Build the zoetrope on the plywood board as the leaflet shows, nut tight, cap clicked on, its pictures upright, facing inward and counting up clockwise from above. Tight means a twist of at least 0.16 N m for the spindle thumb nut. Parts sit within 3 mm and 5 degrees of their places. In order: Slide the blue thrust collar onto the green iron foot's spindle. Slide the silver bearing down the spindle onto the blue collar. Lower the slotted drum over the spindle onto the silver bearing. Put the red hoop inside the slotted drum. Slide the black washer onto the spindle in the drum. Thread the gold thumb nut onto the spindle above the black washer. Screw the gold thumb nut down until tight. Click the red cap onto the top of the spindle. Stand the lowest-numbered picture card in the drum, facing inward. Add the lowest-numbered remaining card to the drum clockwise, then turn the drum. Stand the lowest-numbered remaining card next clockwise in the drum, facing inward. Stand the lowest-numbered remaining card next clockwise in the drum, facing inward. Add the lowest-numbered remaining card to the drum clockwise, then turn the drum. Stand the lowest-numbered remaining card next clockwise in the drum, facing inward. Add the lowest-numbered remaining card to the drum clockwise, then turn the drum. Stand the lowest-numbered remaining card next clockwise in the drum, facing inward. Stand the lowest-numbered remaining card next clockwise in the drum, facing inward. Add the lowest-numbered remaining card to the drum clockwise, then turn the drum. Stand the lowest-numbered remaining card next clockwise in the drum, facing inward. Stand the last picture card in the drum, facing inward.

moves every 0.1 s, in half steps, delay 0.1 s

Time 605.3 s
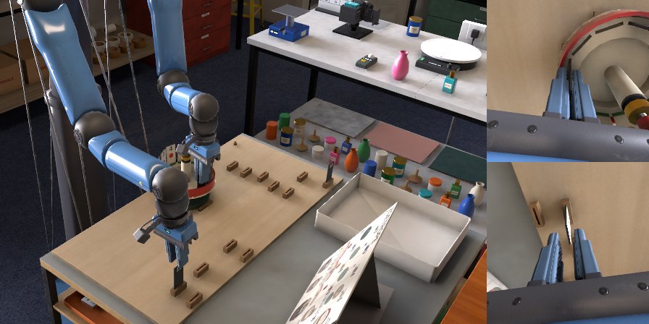C533 R476740512506599508420500560018e420686568 L486740598499600500428499569006e459701670

L516498527500448500500
L513498531500448500500
L511500530500450500500
L508500526502458500500
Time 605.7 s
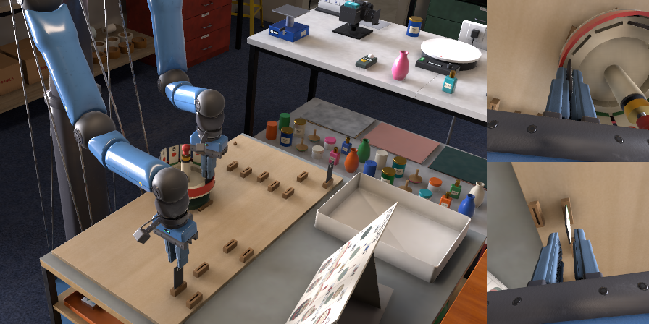C533 R476740512506599508420500560018e420686568 L490740604500600500406500535006e458702675

L503500519502470500500
L502500511500484500500
hold
hold
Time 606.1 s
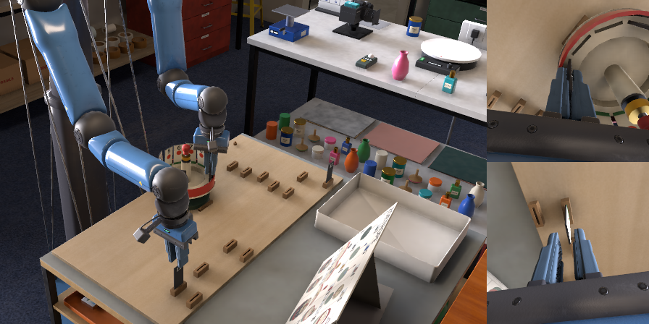C533 R476740512506599508420500560018e420686568 L491740609499600501401499512006e458703678

hold
R502530502 L498498500500500500512
R503558505
R501560504 L500500500
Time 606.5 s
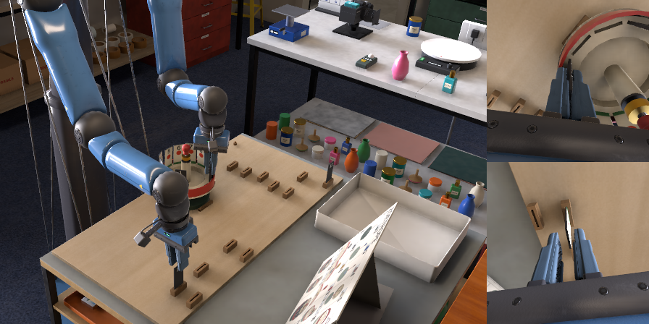C533 R477745513506599508420500560018e420686568 L491740609499600501401499512009e458703678

R500546502
R500524500
R500506500
hold
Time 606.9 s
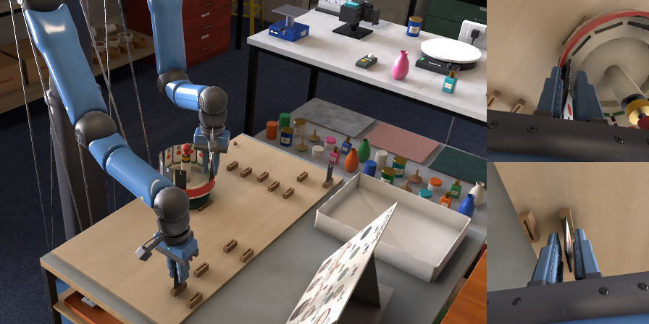C533 R477753513506599508420500560018e421686568 L491740608499600501401499512018e458703678

R500498502500500500482
hold
hold
hold
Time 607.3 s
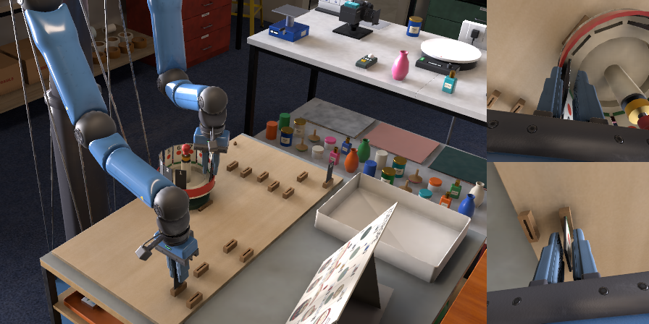C533 R477753513506599508420500560009e421686568 L491740609499600501401499512018e458703678

hold
hold
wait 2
R498474500 L500478500494500497500
R499448506 L502454498487500494500
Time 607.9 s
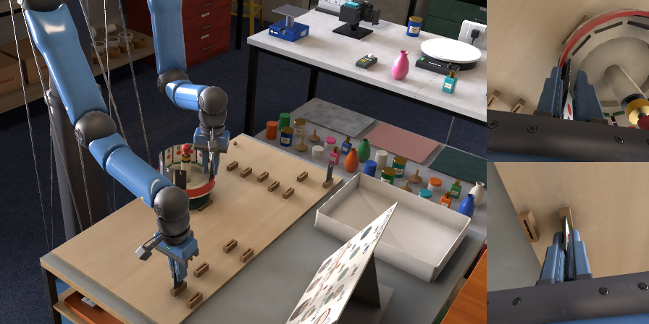C533 R477752513506599508420500560006e421686568 L491739608500600500401500512018e458703678

R504442535 L503440496481500491500
R508446570498500498500 L509436497480500488500
R509456589496498497500 L541450507486502489500
R510462595498498498500 L578472521493504493500
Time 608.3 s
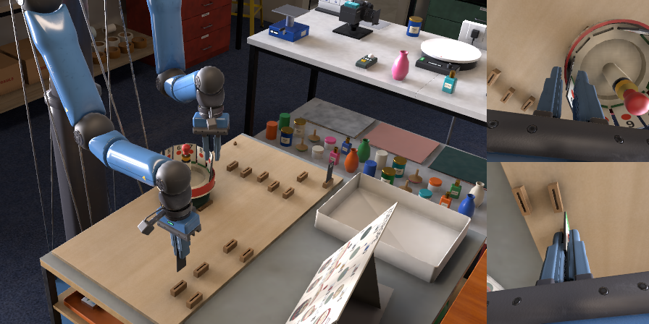C533 R478740523508600506420503560006e418690574 L493726608507599486401509511018e457703680

R512468595499500496500 L597490527499508494500
R514472596499500496500 L601500527503512494500
R514474598501500496500 L599506527507516497500
R512476597501500496500 L597510527507520497500
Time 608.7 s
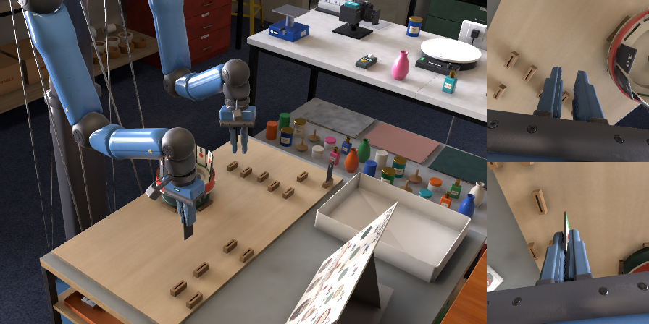C533 R481733544511599504420506559006e414697587 L514724614510598485403513519018e462702679

R512478599499500494500 L597512529507522497500
R511480601501500494500 L596512531506522499500
R511482601503500496500 L596514531504522501500
R513484600503500496500 L595516528504524503500
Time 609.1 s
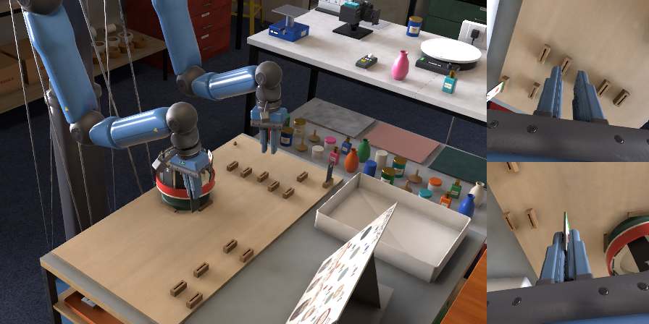C533 R483728566515599503420510560006e409700596 L536727620508599488407512535018e473699675

R513490602 L595518528503524505500
R511496601504500499500 L595520528503522505500
R510508599506500503500 L595522526501520504500
R509518593505500507500 L593524526501518504500
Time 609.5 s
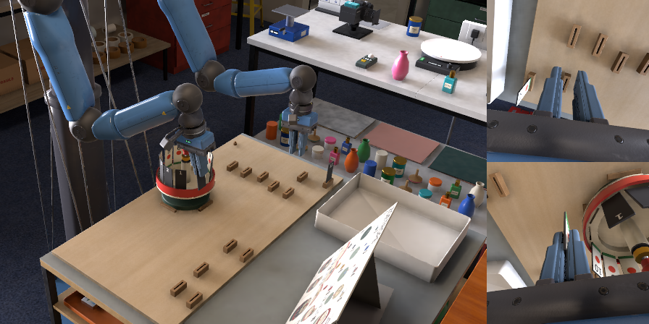C533 R486726588516599505421510560006e407702604 L558732626502599489414507551018e487693673

R505532568506500513500 L591526528501514504500
R500536538506500515500 L589526527499510504500
R500524514503500509500 L574524521500506502500
L555520513
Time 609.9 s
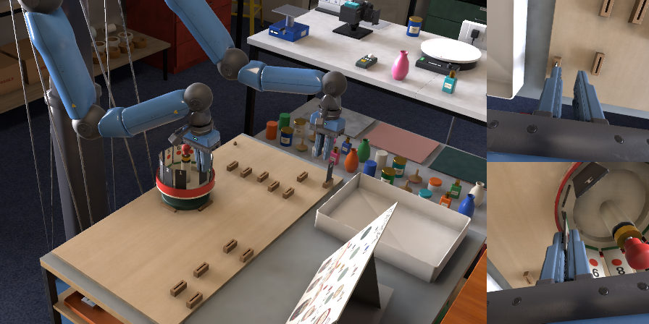C533 R487733601507599508420501560006e408702607 L577738632497599490420504559018e504681671

R498500500 L527510507500502498500
R498498502500500500500
R498498502 L498498500
hold
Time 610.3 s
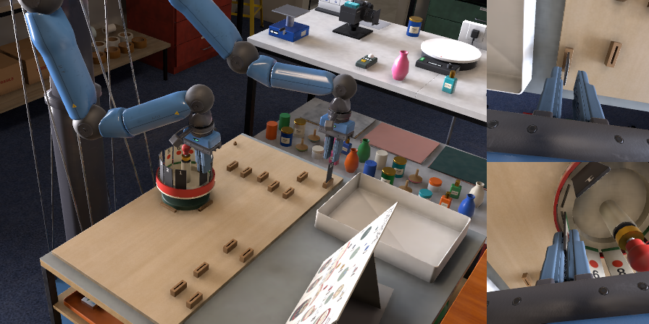C533 R487733601507599508420500560006e408702607 L583740634497599490421504561018e511675670

hold
R505500497
R509502495
R507502497
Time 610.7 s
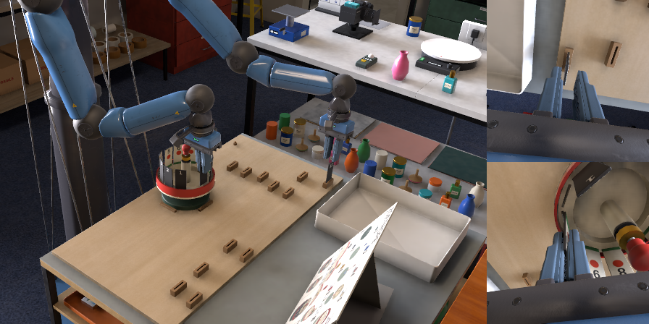C533 R487733601507599508420500560006e409702607 L583740634497599490421504561018e511675670

R500504500
R498508502
R498510502
R500510500 L500500500
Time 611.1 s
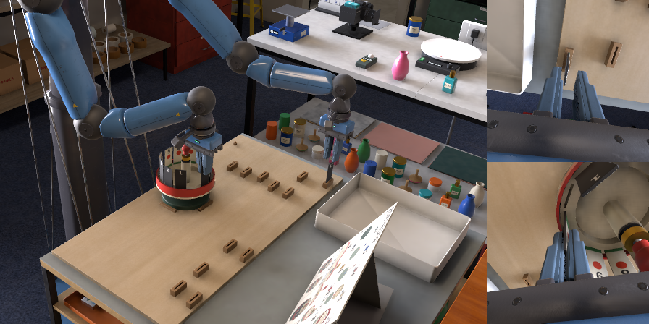C533 R488734600507599508420500560006e409701607 L583740634497599490421504561018e511675670

R500512500
R500510500
R500510500
R500510500
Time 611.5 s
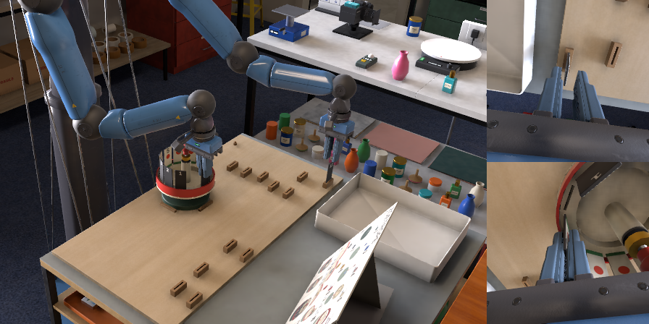C533 R488737600507599508420500560006e408702607 L583740634497599490421504561018e511675670

hold
hold
R500498500500500500512 L502534502509498493500
L504568503516498489500
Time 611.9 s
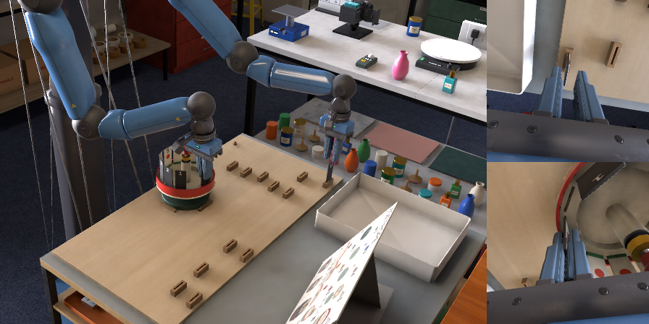C533 R488738600507599508420500560006e408702607 L583741634498600491420504560018e511675670

L502568500512500492500
L502552498
L500530500500500498500
hold
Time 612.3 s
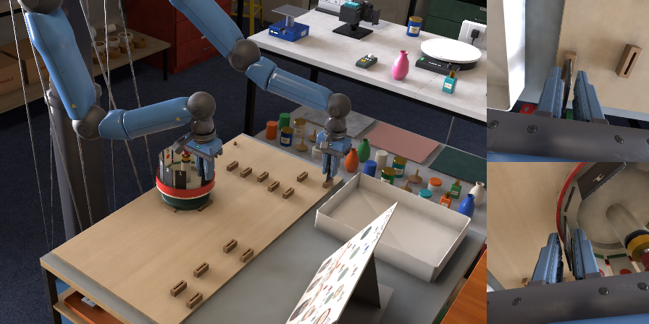C533 R488738600506599508420500560018e408702607 L583754634502600498420503560018e512672667

hold
L500498502500500500482
R498500500
hold
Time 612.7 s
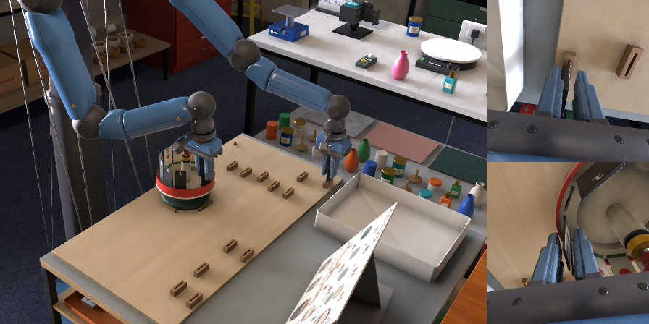C533 R488738600507599508420500560018e408702607 L583755634503600498420504560017e512672667

R500500500
hold
hold
R498480500 L498474500
R496460497500500498500 L494448497
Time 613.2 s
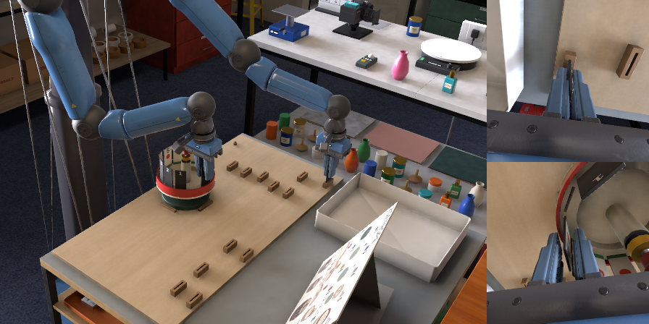C533 R488738600506599508420500560018e408702607 L583755634503600498420504560006e512672667

R499448496499500492500 L466444484500502498500
R499442492497500483500 L432448468
R486446477493500479500 L414452459500506498500
R473454459491500480500 L410454454498508498500
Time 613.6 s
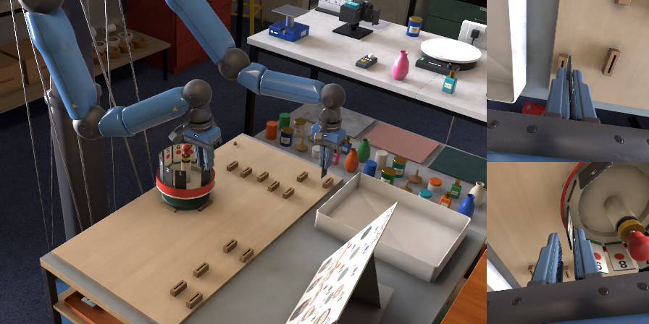C533 R488727599513599507420507560018e408702607 L576744630504600498421505561006e503682669

R461464443489502484500 L411460452498510500500
R455470433484504487500 L413462451498514500500
R451474429481504491500 L413464449496516497500
R452476427479502490500 L413466449496516497500
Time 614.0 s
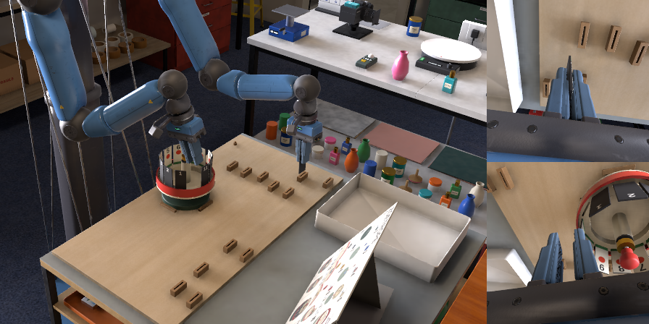C533 R480718587527596498423523560018e399704606 L557734620506600496426507567006e489690668

R450478427479502492500 L411468448496518497500
R448478426481504495500 L409470448496518497500
R447478428485504495500 L407474448496518497500
R447478430488502498500 L407476448496520499500
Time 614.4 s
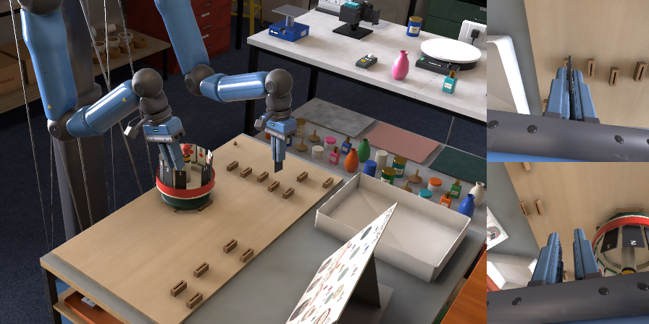C533 R469713571532593483426536557018e390705608 L538727609509599492436512576006e479695667

R457482442493500503500 L409480448496520499500
R470486460 L409484450498518500500
R483492479499502504500 L406488454498518502500
L404494455498516502500
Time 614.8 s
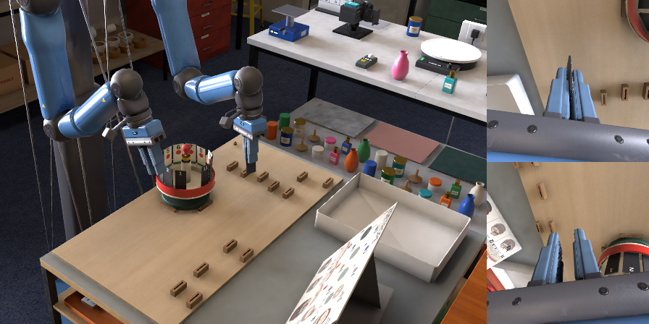C533 R459709559532592478426539555018e389705607 L517722597509599489448514584006e471696665

L401504461500514502500
L400512469501512504500
L405532488507510507500
L416550506513508508500
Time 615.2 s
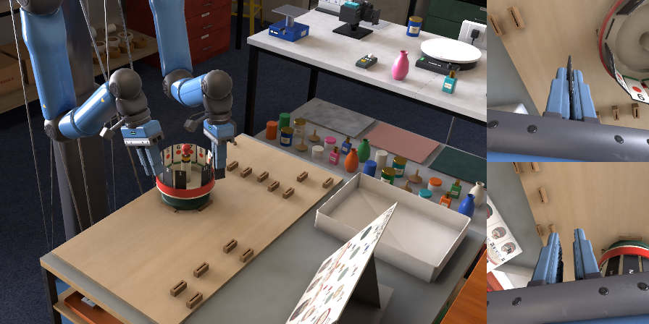C533 R458709558531592478426538556018e389705607 L495723589506599488457514589006e463698663

L440554518517504507500
L465548527515502507500
L487528518510502504500
L497510508
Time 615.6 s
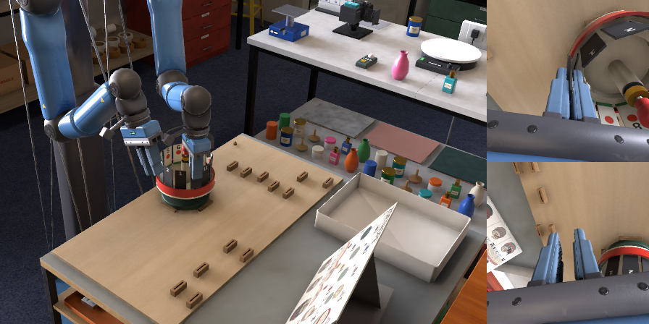C533 R458709558531592478426538556018e389705607 L481734592501600499460501592006e458699666

hold
hold
hold
hold
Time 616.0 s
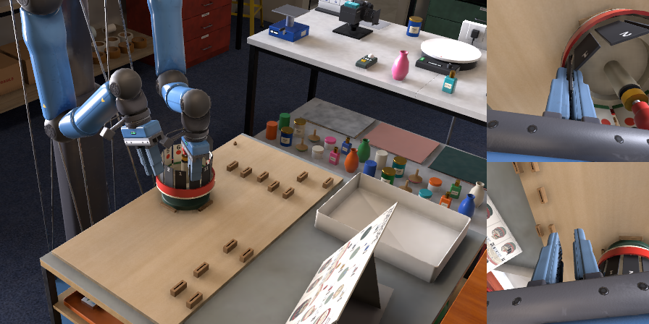C533 R458709558531592478426538556018e389705607 L481735593500600500461500592006e458699666

hold
hold
L497498504
L497500506
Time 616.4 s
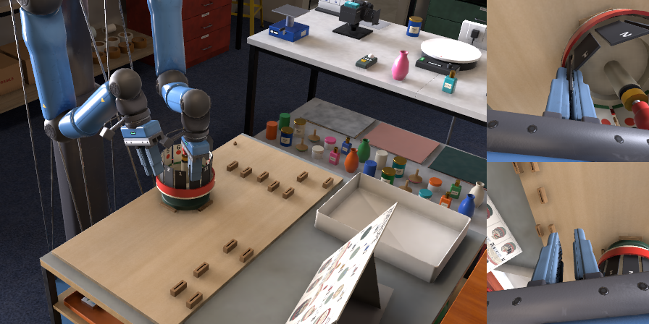C533 R458709558531592478426538556018e389705607 L481735593500600500461500592006e458699666

L497502506
L500504502
L500508500
L500510500
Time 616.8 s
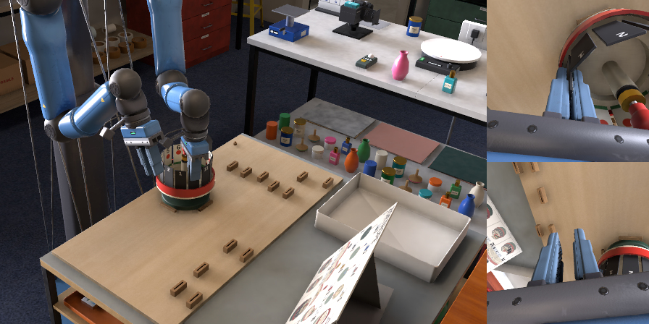C533 R458709558531592478426538556018e389705607 L480736594500600500461500592006e458700667

L500510500
L500510500
L500510500
L500510500
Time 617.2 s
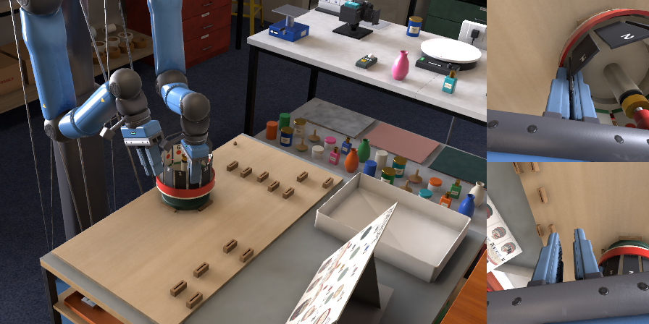C533 R458709558531592478426538556018e389705607 L480738594500600500461500592006e458700668

L500508500
hold
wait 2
L500500500500500500512
hold
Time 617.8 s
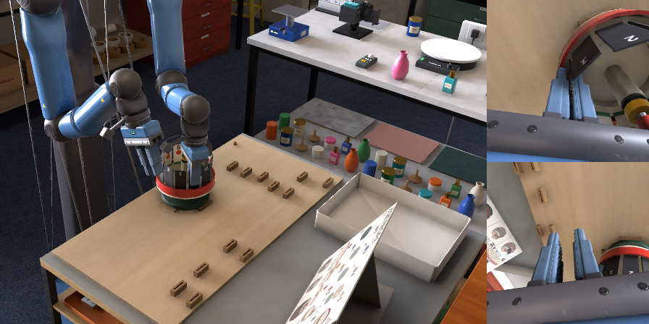C533 R458709558531592478426538556018e389705607 L480740594500600500461500592006e457700668

hold
hold
hold
hold
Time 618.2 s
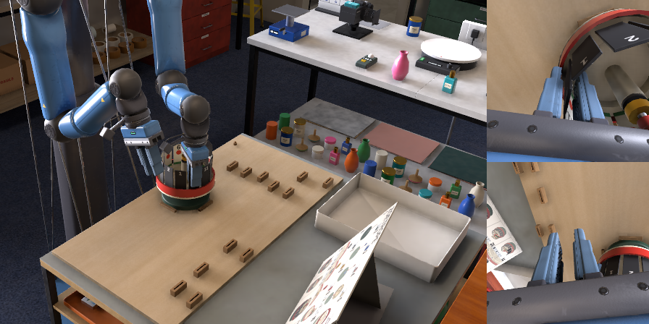C533 R458709558531592478426538556018e389705607 L480740594500600500461500592018e457700668

L500490500
L500472500498500500500
L500452498492500499500
L501440496483500495500
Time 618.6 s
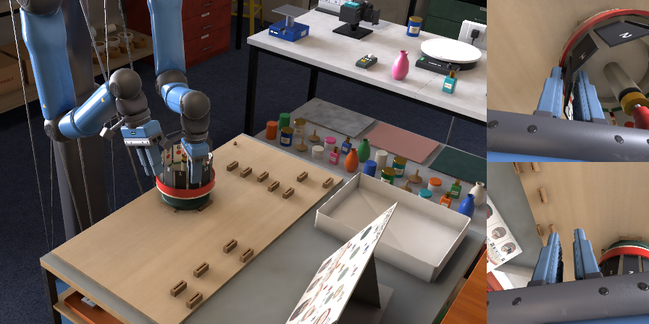C533 R458709558531592478426538556018e389705607 L480735594500600499461501592018e458700668

L511440508477500492500
L529452531479500490500
L548466555485498491500
L559482573491498492500
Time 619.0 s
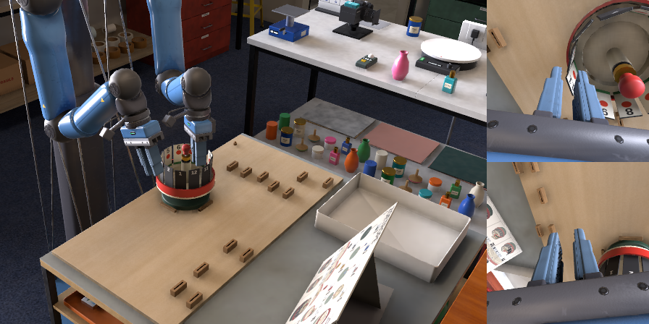C533 R458709558531592478426538556018e389705607 L485724598506598484462518591018e457702673

L564496580497500491500
L564510580503500492500
L562522579507500495500
L560532579509500497500
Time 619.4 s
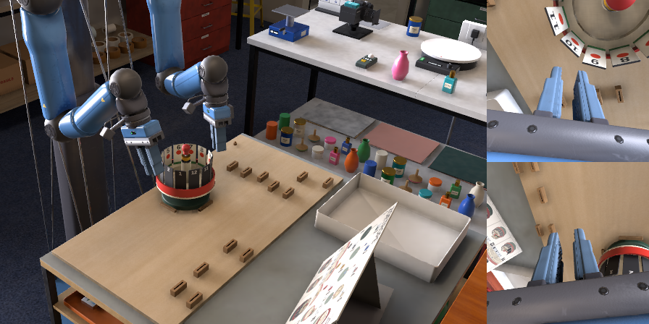C533 R458709558531592478426538556018e389705607 L499724615511598482462521590018e455704685

L558536579510498500500
L556540578512498502500
L549536571511500504500
L534526552513500508500
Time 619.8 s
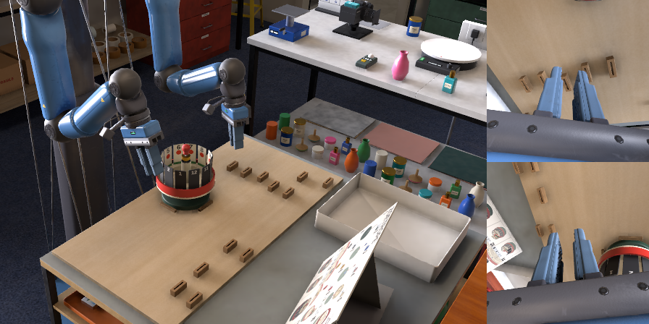C533 R458709558531592478426538556018e389705607 L511731632510599489461514591018e454705691

L519514530512500510500
L508506512
hold
hold
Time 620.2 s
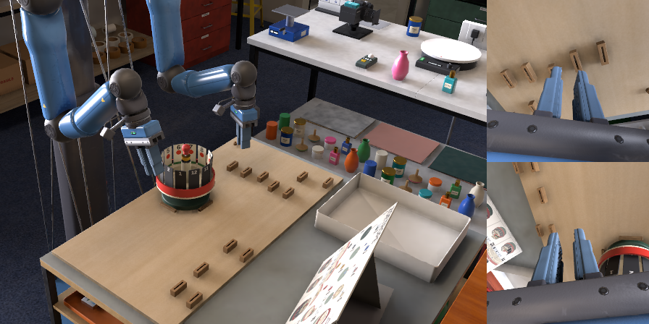C533 R458709558531593478426538556018e389705607 L515734638505600495461507592018e456705690

hold
hold
hold
hold
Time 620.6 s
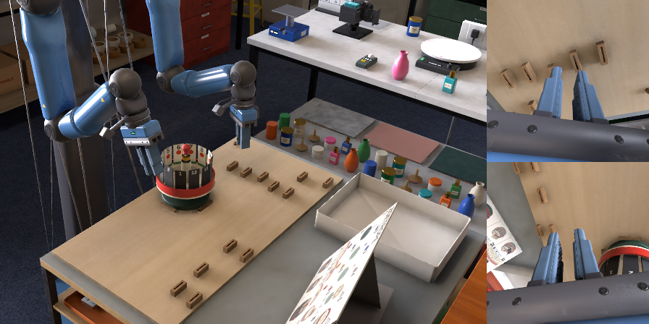C533 R458709558531592478426538556018e389705607 L515734638506600495461507592018e456705690

hold
hold
hold
hold
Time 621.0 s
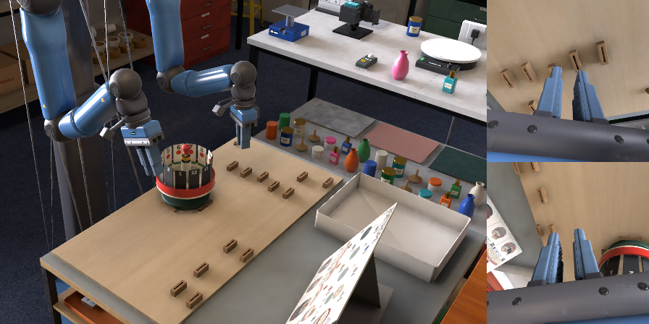C533 R458709558531592478426538556018e389705607 L515734638506600495461507592018e456705690

hold
hold
hold
hold
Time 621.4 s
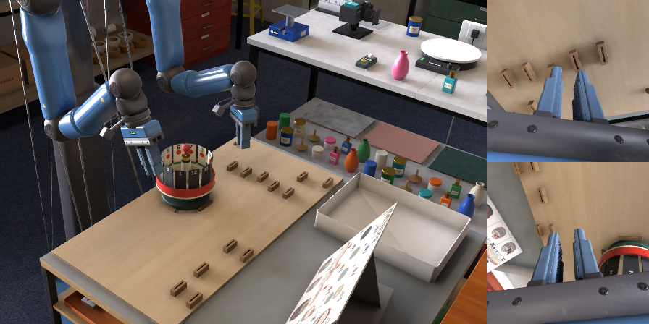C533 R458709558531592478426538556018e389705607 L515734638506600495461507592018e456705690

done
